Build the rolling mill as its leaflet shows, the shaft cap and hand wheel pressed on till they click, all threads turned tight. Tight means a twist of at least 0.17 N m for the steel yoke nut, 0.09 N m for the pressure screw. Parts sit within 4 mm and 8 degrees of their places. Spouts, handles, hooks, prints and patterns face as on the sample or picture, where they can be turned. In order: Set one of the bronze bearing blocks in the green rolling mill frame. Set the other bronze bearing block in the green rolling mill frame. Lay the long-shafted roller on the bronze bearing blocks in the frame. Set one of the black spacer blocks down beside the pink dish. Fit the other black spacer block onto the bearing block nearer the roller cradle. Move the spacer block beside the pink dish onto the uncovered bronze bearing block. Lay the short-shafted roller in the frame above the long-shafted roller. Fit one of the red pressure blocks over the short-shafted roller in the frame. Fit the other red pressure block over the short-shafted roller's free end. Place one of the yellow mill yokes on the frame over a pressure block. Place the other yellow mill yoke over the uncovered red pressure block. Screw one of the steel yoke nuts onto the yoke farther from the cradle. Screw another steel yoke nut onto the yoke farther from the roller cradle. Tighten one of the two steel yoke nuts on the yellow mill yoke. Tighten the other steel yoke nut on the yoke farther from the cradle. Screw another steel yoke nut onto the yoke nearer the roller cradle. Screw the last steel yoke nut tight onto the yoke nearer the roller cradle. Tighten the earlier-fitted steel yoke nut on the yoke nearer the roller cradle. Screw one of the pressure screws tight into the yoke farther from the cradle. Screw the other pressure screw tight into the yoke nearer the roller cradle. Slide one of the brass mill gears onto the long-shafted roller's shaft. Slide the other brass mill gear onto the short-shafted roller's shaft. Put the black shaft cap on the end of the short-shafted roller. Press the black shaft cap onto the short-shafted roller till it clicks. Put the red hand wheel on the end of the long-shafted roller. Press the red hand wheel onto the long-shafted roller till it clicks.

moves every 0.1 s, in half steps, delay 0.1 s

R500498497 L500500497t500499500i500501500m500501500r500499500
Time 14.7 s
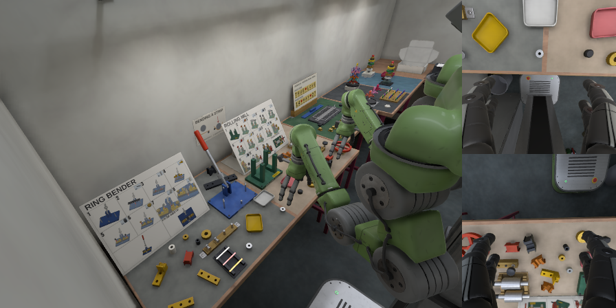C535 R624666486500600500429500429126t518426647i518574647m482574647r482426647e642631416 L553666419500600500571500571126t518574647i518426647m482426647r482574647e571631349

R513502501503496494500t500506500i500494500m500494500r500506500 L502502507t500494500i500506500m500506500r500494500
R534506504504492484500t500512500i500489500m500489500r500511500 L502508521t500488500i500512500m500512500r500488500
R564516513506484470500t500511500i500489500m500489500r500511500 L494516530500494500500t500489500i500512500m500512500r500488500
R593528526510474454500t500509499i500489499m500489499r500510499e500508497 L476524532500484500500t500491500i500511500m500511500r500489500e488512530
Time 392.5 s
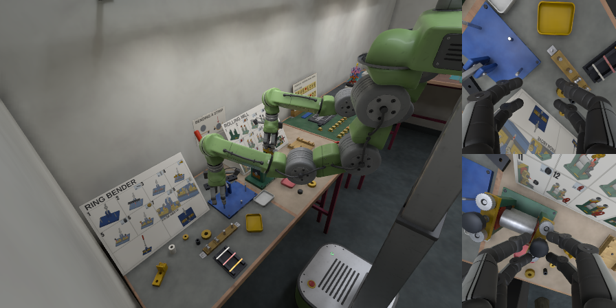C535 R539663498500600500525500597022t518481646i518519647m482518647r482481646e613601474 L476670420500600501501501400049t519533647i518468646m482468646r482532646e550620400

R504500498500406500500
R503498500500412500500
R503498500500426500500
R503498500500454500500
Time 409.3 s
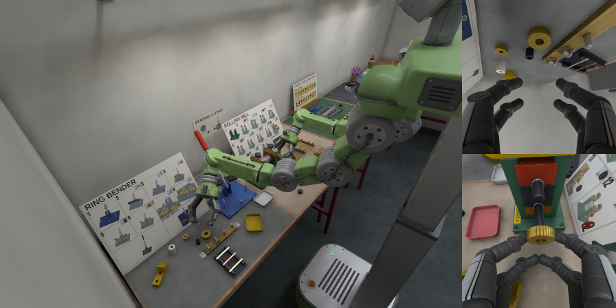C535 R555694513448571452433500574034t518478647i518528647m482506642r482493642e638638485 L459681398480562424597500475049t519533647i518468646m482468646r482532646e542640412

hold
R501498496
R491498486
R478500474
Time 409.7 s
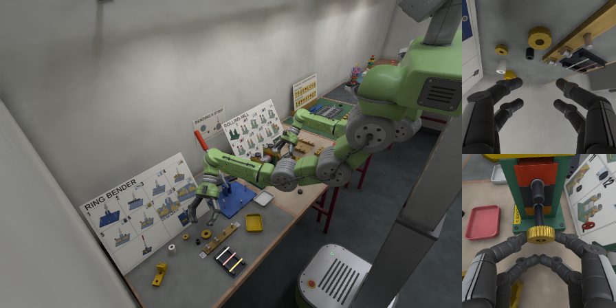C535 R555694513448571452433500574034t518478647i518528647m482506642r482493642e638638485 L459681398480562424597500475049t519533647i518468646m482468646r482532646e542640412

R469500466
R468500464t500512496i500483496m500499500r500501500
R475500471t500509498i500489498m500505502r500495502
R484500479t500507498i500490498m500506502r500494502
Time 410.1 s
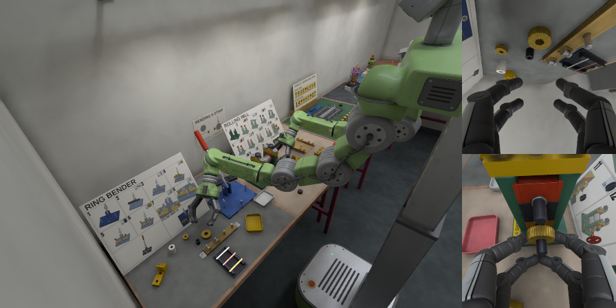C535 R549694507448571452432500574034t518478647i518528647m482506642r482493642e636638483 L459681398480562424597500475049t519533647i518468646m482468646r482532646e542640412

Ri500489498
R498500496i500488497
Rt500510497i500484496m500498499r500503499
Rt501513495i500480494m500493497r500507497
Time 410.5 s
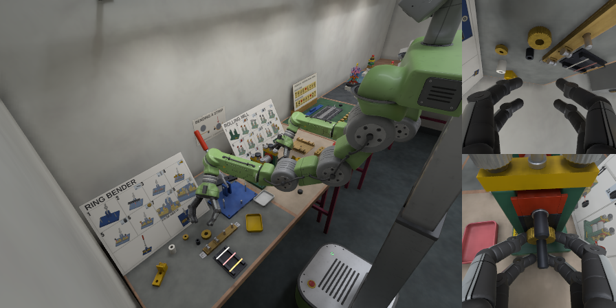C535 R547694504448571452433500574035t518478647i518529647m482512644r482488644e635638482 L459681398480562424597500475049t519533647i518468646m482468646r482532646e542640413

Rt500511497i500483496
Rt500503499i500494499m500500501r500499500
Rt500499500i500501500m500505502r500494502
Rt500498500i500502500m500506502r500494502
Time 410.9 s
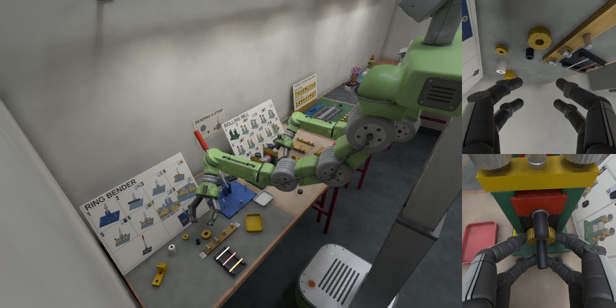C535 R547694504448571452433500574035t518478647i518529647m482507642r482492642e635638482 L459681398480562424597500475049t519533647i518468646m482468646r482532646e542640413

Rt500498500i500502500m500506501r500494501
R503498500t500497500i500502500m500505501r500496501
Rt500494500i500505500m500509501r500491501
Rt500489500i500509500m500517502r500483502
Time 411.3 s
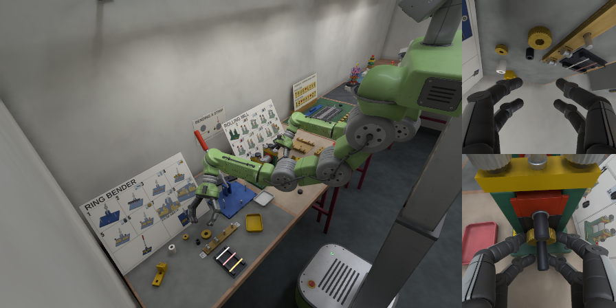C535 R546694504448571452432500574040t518475647i518531647m482514644r482485644e635638482 L459681398480562424597500475049t519533647i518468646m482468646r482532646e542640412

Rt500491500m500517502r500483502
Rt500495499i500503499m500513501r500487501
Rt500499500i500498500r500493501
Ri500496499m500504500
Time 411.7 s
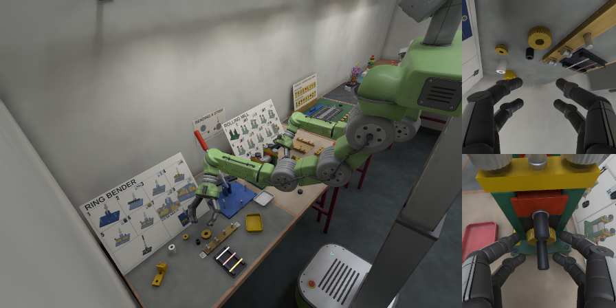C535 R547694504448571452432500574058t518465647i518539647m482531646r482469646e635638482 L459681398480562424597500475049t519533647i518468646m482468646r482532646e542640412

R504496501 L503502500
R512486508i500498500 L503518500
R523472519503498500500 L503534500
R541462530506494500500 L503542500
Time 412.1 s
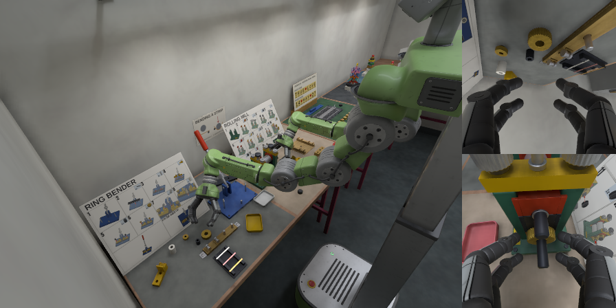C535 R547693505448571452433500574055t518465647i518536646m482534646r482466647e636638482 L459683398480562424597500475049t519533647i518468646m482468646r482532646e542640413

R555458540511490500500 L501538501
R564464543518484501500 L503522500
R568472544524480501500 L503506500501502501500
R569478543525476499500
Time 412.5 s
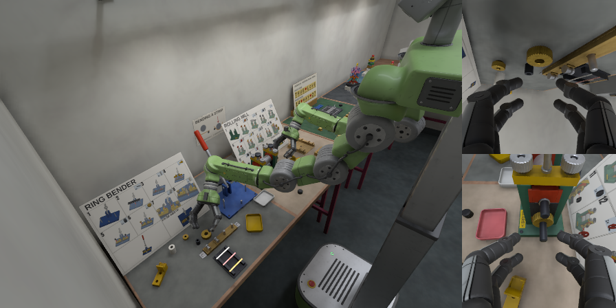C535 R558686513451575455428494569054t518465647i518535647m482535646r482466647e640635483 L459691398480562424597500475049t519533647i518468646m482468646r482532646e541641413

R569482540525474499500
R567484540525474499500
R567486540524474498500
R567486540524474495500
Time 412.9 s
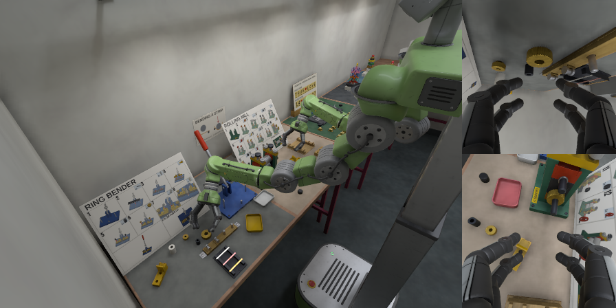C535 R572682522458583462417482553054t518465647i518535647m482535646r482466647e643633483 L459691398479562424597500474049t519533647i518468646m482468646r482532646e541642413

R567486540524472495500
R565488539523472496500
R565488536523472496500
R565490536521472495500e507504507
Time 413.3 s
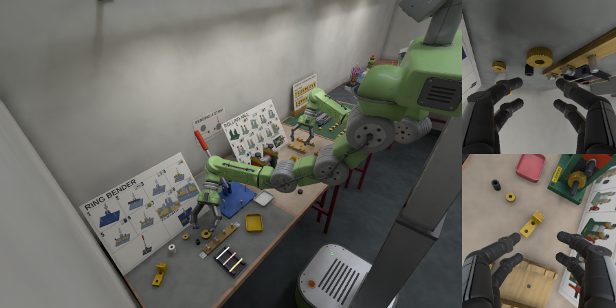C535 R586679531467589469408477532054t518465647i518535647m482535646r482466647e646632484 L459691398479562424597500474049t519533647i518468646m482468646r482532646e541642413

R564490537522472494500
R564490537521470492500
R564490537518470492500
R564494537518470492500
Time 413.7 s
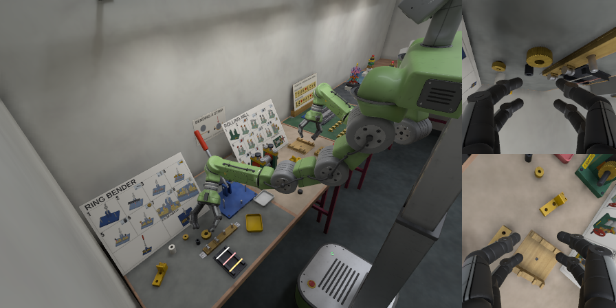C535 R600677539476595478403477508054t518465647i518535647m482535646r482466647e648632484 L459691398479562424597500474049t519533647i518468646m482468646r482532646e541642413

R564494537518470492500e509496505
R562494536518470489500e507492504
R564496534518470489500e507494504
R562498536517470491500e507500507
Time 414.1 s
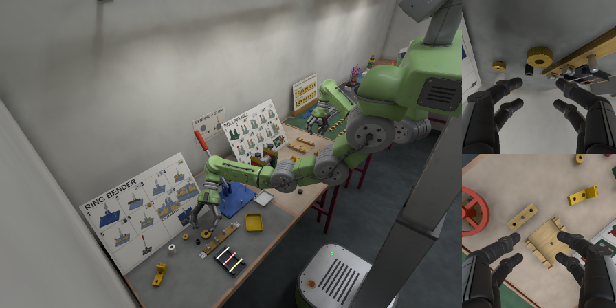C535 R613676547485598486403483484054t518465647i518535647m482535646r482466647e650631486 L459690398479562424597500474049t519533647i518468646m482468646r482532646e541642413

R564500537515470490500
R561506535514472488500
R556510530514474488500
R542516523511480491500
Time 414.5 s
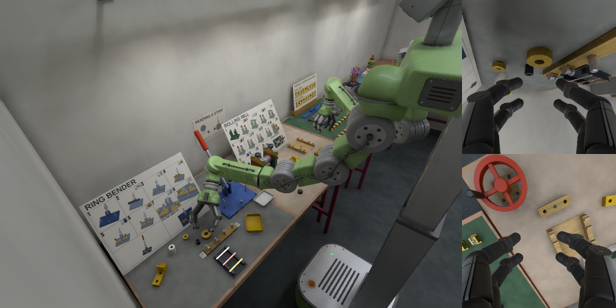C535 R627677556495600495408493462054t518465647i518535647m482535646r482466647e652633487 L459691398479562424597500474049t519533647i518468646m482468646r482532646e541642413

R526518513505486494500
R512514505503494497500
hold
hold
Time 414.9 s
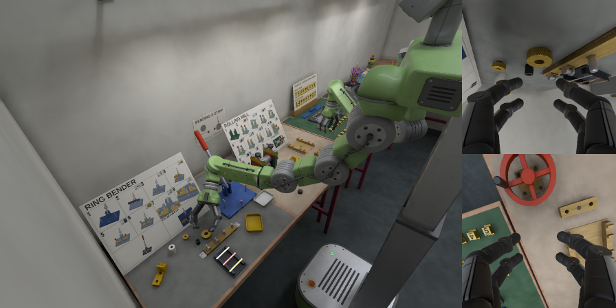C535 R633680559499600499413499452054t518465647i518535647m482535646r482466647e652637488 L459691398479562424597500474049t519533647i518468646m482468646r482532646e541642413

hold
hold
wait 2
R500500497
hold
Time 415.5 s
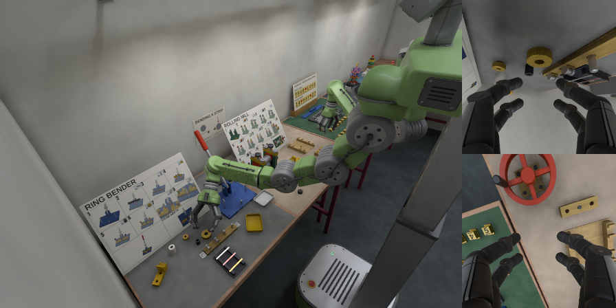C535 R633680559499600500412499452054t518465647i518535647m482535646r482466647e652637487 L459691398479562424597500474049t519533647i518468646m482468646r482532646e541642413

hold
hold
L503510500
L503524500497500500500
R501498499 L503534500
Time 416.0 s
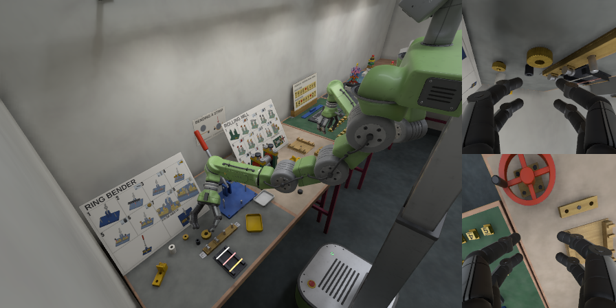C535 R633680559499600500412499452054t518465647i518535647m482535646r482466647e652637487 L459691398479562424597500474049t519533647i518468646m482468646r482532646e541642413

L500536500500500500500
L501532499
L501526499
hold
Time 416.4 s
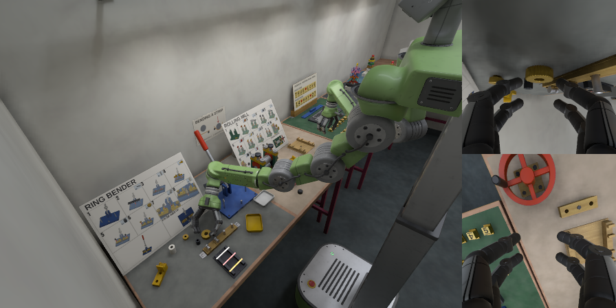C535 R632680559500600500412499452054t518465647i518535647m482535646r482466647e652637487 L459699398480561423597500474049t519533647i518468646m482468646r482532646e539641414

L501502499
hold
hold
Lt500494499i500505500m500505500r500495500
Lt500489500i500511500m500511500r500489500
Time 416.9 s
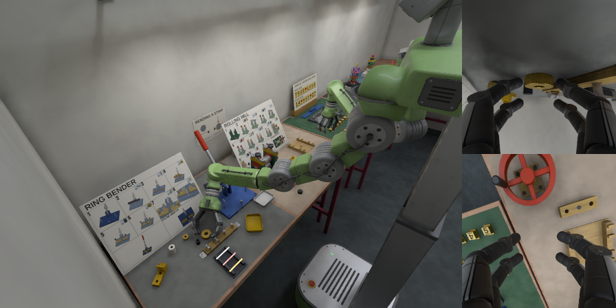C535 R633680559499600500412499452054t518465647i518535647m482535646r482466647e652637487 L459701398480561424597500474049t519532647i518468646m482468646r482532646e539641414

Lt500488500i500512500m500511500r500488500
Lt500498499i500504499m500504499r500496499
Lt500491496i500515495m500511496r500489496
Lt500483493i500526490m500520492r500480491
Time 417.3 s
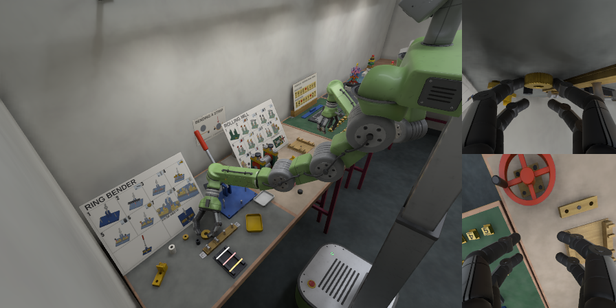C535 R633680559499600500412499452054t518465647i518535647m482535646r482466647e652637487 L459701398480561424597500474037t519526647i518472647m482477646r482522646e539641414

L503488500t500489496i500516495m500510496r500490496
L504468501t500492497i500512496m500501500r500500501
L507440507500504497500i500512497m500494503r500506503
L516420515500510492500
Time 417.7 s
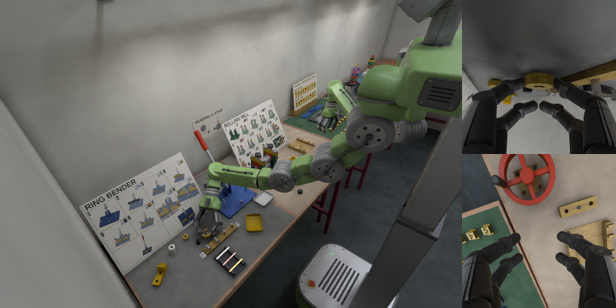C535 R632680559500600500412499452054t518465647i518535647m482535646r482466647e652637487 L459698398480561424597500474036t519526646i518474646m482490641r482510641e540642414

L526412527498516485500t500488497i500515496m500501500r500498499
L534418537496520480500t500486496i500519494m500506497r500494497
L530440533497518483500t500484495i500522493m500509496r500491496
L516470518t500482494i500525491m500510496r500490496
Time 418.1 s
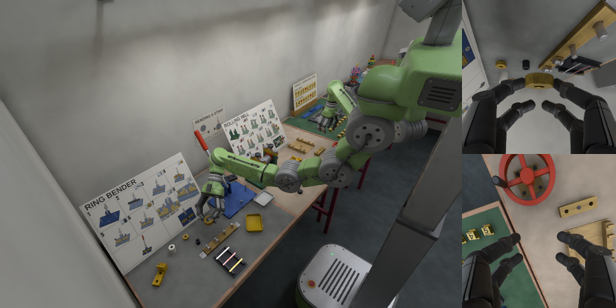C535 R633680559500600500412499452054t518465647i518535647m482535646r482466647e652637487 L464682404477563426593490464035t519525646i518474646m482488642r482511642e546642413

Lt500480493i500528489m500509496r500491496
Lt500479492i500530488m500509496r500492496
Lt500475490i500534486m500513494r500488494
hold
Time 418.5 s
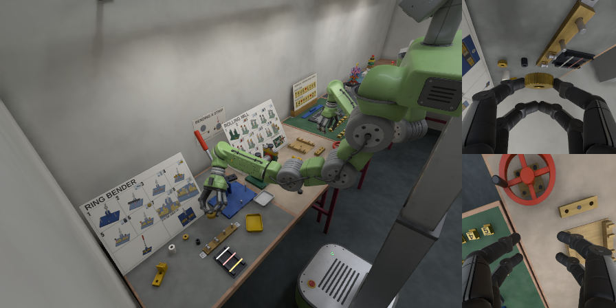C535 R632680559500600500412499452054t518465647i518535647m482535646r482466647e652637487 L466678406477563426591487460034t519525646i518474646m482494640r482506640e547642414

L506494503501502499500
L521476519500512489500
L535458538498522482500
L544454547496526477500
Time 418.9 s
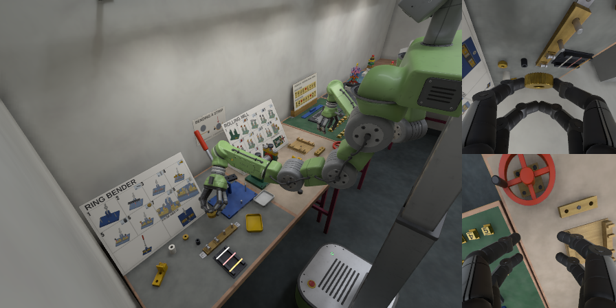C535 R632680559500600500412499452054t518465647i518535647m482535646r482466647e652637487 L467677408476564427589484457034t519524646i518474646m482495640r482506640e549641414

L546458548495528476500
L544462549495528476500
L544464549495528476500
L543468548495528476500
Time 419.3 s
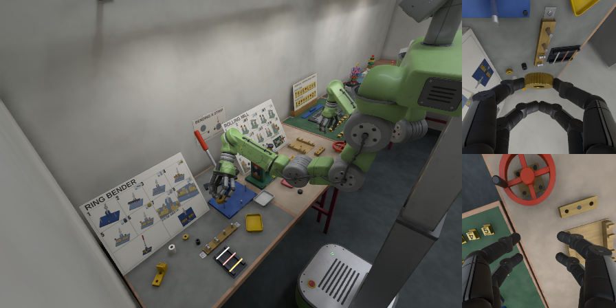C535 R633680559499600500412499452054t518465647i518535647m482535646r482466647e652637487 L476668418472566430574469441034t519524646i518474646m482495640r482506640e555639416

L544470546495528476500
L546472548495530476500
L544474549494530478500
L544478549494530478500
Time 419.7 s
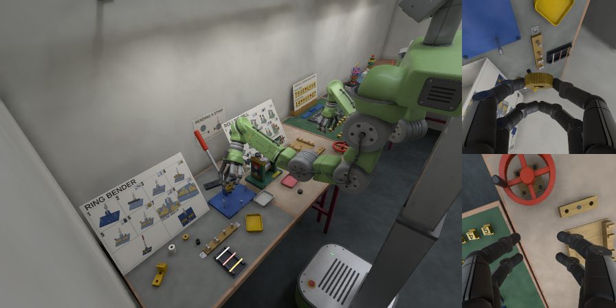C535 R633680559500600500412499452054t518465647i518535647m482535646r482466647e652637487 L485662429469569434554456428034t519524646i518474646m482495640r482506640e560634418

L544478549494530478500
L544480547492530479500
L544480547492530479500
L544482547492530479500
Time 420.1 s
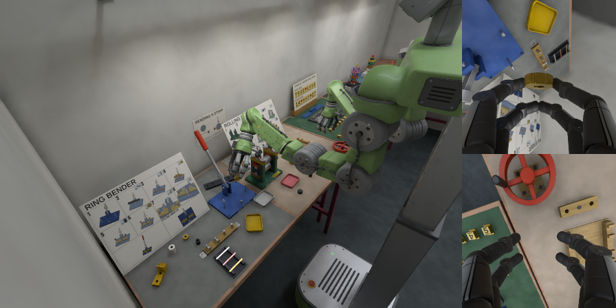C535 R633680559499600500412499452054t518465647i518535647m482535646r482466647e652637487 L494657440465570438529445421034t519524646i518474646m482495640r482506640e564628420

L543482548494530480500
L543484548494532480500
L544486547491532481500
L543486545491532481500
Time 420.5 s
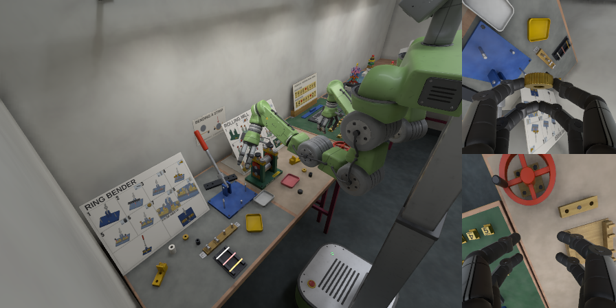C535 R633680559499600500412499452054t518465647i518535647m482535646r482466647e652637487 L503654451462572443502438421034t519524646i518474646m482495640r482506640e569622423

L541486547492532482500
L541488547491532483500
Re499502501 L543488545491532483500e515468519
Re499504501 L543490545489532482500e513472521
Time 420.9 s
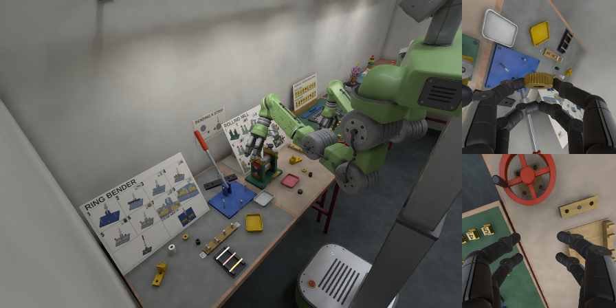C535 R633680559499600500412499452054t518465647i518535647m482535646r482466647e652637487 L512652461458574447475434429034t519524646i518474646m482495640r482506640e572616426

L543490545490532485500
L541494544490532485500
L540492545490532485500
L540494545487532485500
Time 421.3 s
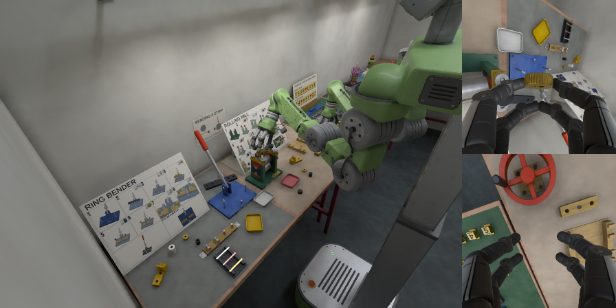C535 R633680559499600500412499452054t518465647i518535647m482535646r482466647e652638487 L521650472454575451452433443034t519524646i518474646m482495640r482506640e576612430

L541496544487532485500
L541496544488534486500e515498525
L540496542488534486500e515502525
L540498542488534486500e514502526
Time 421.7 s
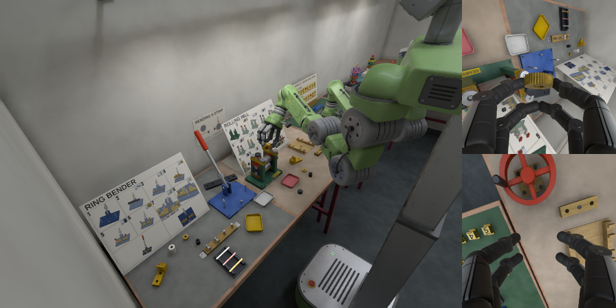C535 R633681559499600500412499452054t518465647i518535647m482535646r482466647e652638487 L530649482451575455433435464034t519524646i518474646m482495640r482506640e579609435

L540500542487532488500e515500528
L538502541487532488500t499476491i501535486
L535504541487534488500
L537506540485534489500
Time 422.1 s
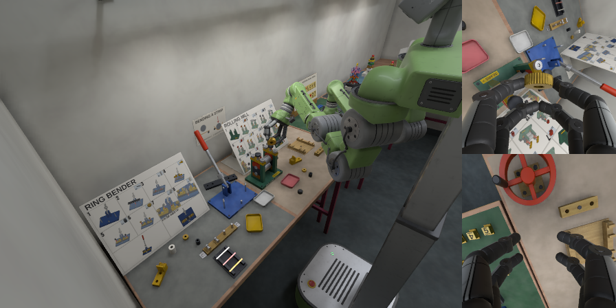C535 R633680559499600500412499452054t518465647i518535647m482535646r482466647e652638487 L538650492448575460421439488034t519524646i518474646m482495640r482506640e582609441

L537508540485534489500
L535512538485534489500
L535516538484534491500
L534520537484534491500
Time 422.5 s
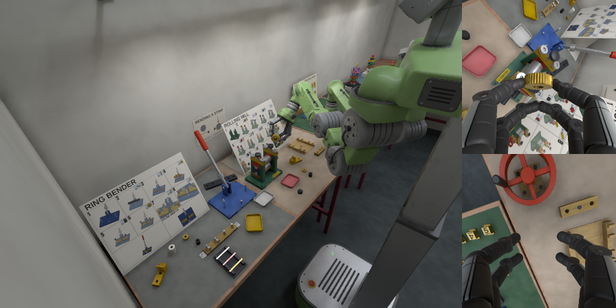C535 R633680559499600500412499452054t518465647i518535647m482535646r482466647e652638487 L545652502444575465417446515034t518524646i518474646m482495640r482506640e586609446

L531524534486534492500
L528532532486534492500
L524540527484534494500
L519554521484532494500
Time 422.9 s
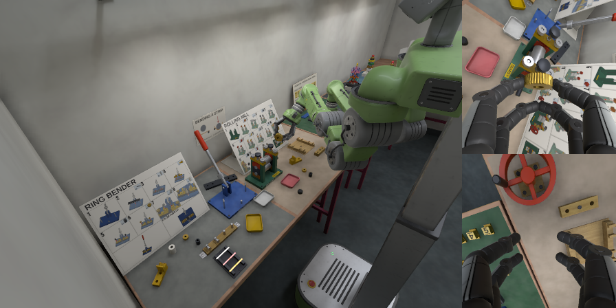C535 R633681559499600500412499452054t518465647i518535647m482535646r482466647e652638487 L552658510441575470421455542034t518524646i518474646m482495640r482506640e590612451

L512568514484530494500
L501578501488524495500
L491582489491518497500
L484570482496510499500
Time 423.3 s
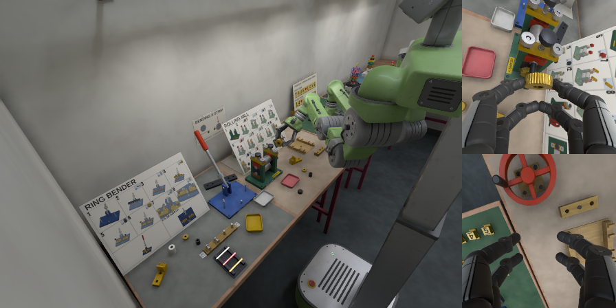C535 R633681559499600500412499452054t518465647i518535647m482535646r482466647e652638487 L555672514438574474431464563034t518524646i518474646m482495640r482506640e591619453

L485552484
L492528488
hold
hold
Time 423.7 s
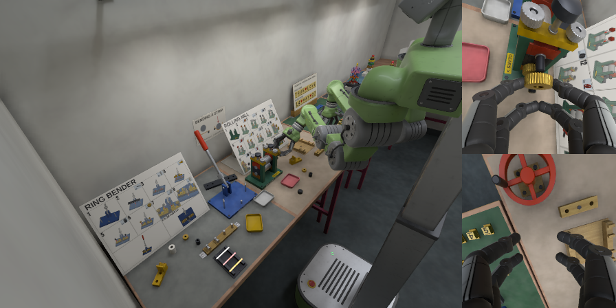C535 R633680559499600500412499452054t518465647i518535647m482535646r482466647e652638487 L552684511437574475433466566034t518524646i518474646m482495640r482506640e591626450

hold
hold
L497498494
hold
hold
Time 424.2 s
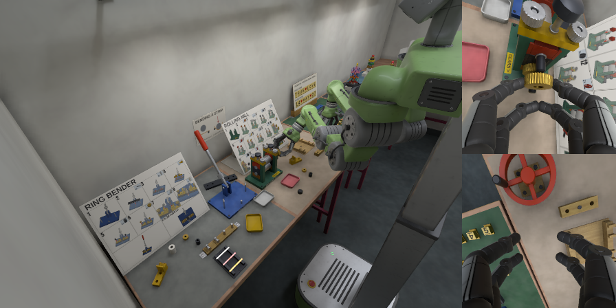C535 R633681559499600500412499452054t518465647i518535647m482535646r482466647e652638487 L552684511437574475433466566034t518524646i518474646m482495640r482506640e590627450

hold
L494494495499500501500
L488492492499498501500
L488494489
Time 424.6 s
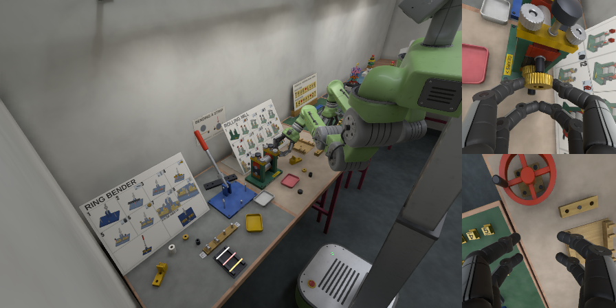C535 R633681559499600500412499452054t518465647i518535647m482535646r482466647e652638487 L551683511437573475433466566034t518524646i518474646m482495640r482506640e590627450

L490498488
hold
hold
Lt501476491i499536485
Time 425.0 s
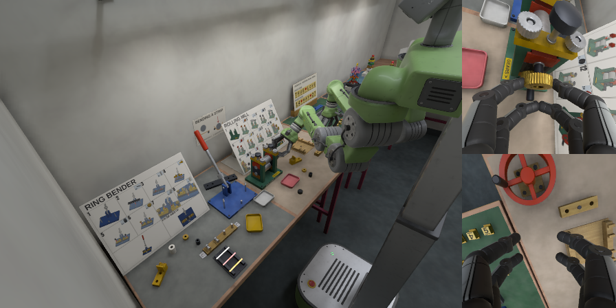C535 R633680559499600500412499452054t518465647i518535647m482535646r482466647e652638487 L549683510437573474433466566034t518524646i518474646m482495640r482506640e589627449

hold
L500498494i499535485
L491498486i499535485
L482496478i499535485
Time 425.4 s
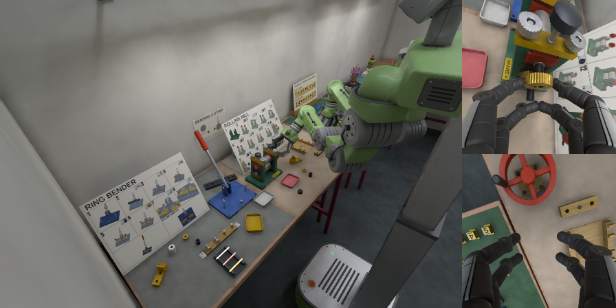C535 R633681559499600500412499452054t518465647i518535647m482535646r482466647e652638487 L549683509437573474433466566034t519524646i518474646m482495640r482506640e589627449

L481496477i499536485
L484498482i499535485
L491496489i499535485
hold
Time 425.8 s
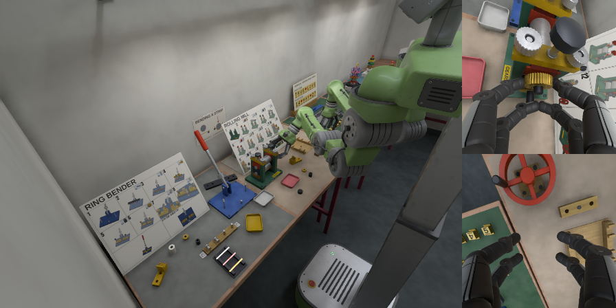C535 R633680559499600500412499452054t518465647i518535647m482535646r482466647e652638487 L545683506437574474433466566034t519524646i518474646m482495640r482506640e588629445

L498498496
Li499535485
Li499535485
Rt500504500i500496500m500497501r500504500 Lt500484495i499524492m500508497r500492497
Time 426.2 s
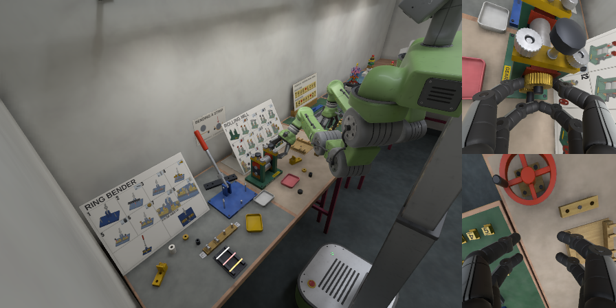C535 R633681559499600500412499452054t518465647i518535647m482535646r482466647e652638487 L545683506437573474433466566034t519524646i518474646m482495640r482506640e588629445

Rt500505500i500495500m500495501r500505500 Lt500496499i500506499m500502499r500498499
Rt500506500i500495500m500495500r500505500 Lt500501500i500499500m500499500r500501500
Rt500502500i500498500m500498500r500502500 Lt500501500i500499500m500499500r500501500
Rt500508498i500488497m500489497r500511497 Lt500502500i500499500m500498500r500502500
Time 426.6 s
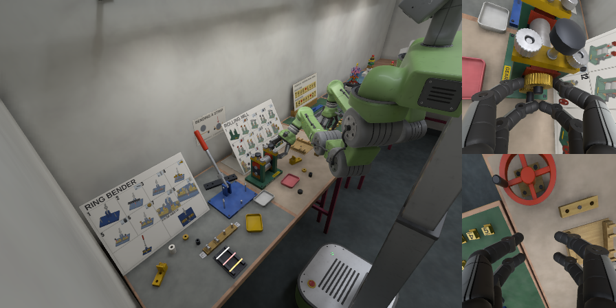C535 R633681559499600500412499452044t518470647i518531647m482530647r482470647e652638487 L545683506437573474433466566037t519525647i518472646m482493641r482507640e588629445

Rt500501500i500498500m500499500r500501500 Lt500502500i500498500m500498500r500502500
Ri500499500m500499500r500500501 Lt500506500i500493500m500488502r500512502
Ri500503501r500497501 Lt500509500i500488500m500479505r500521505
Lt500506500m500479505r500521505
